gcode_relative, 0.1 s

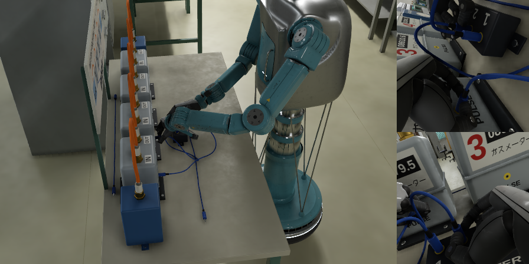R 497 47 47, 44 75 -49, 86 -50 0, 1, tips 22 35 107, 19 57 107, 7 45 63. L 578 132 56, 54 0 -84, 0 100 0, 0, tips 18 -35 106, 20 -57 108, 6 -44 65. Base. Camera 590 1507 1204, -10 -77 -63, -99 13 -1

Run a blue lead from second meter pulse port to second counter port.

T1 G91 G1 X0.0 Y0.0 Z0.0 A0.0 B0.0 C0.0 S0.0
T2 G91 G1 X0.7 Y-0.4 Z-1.4
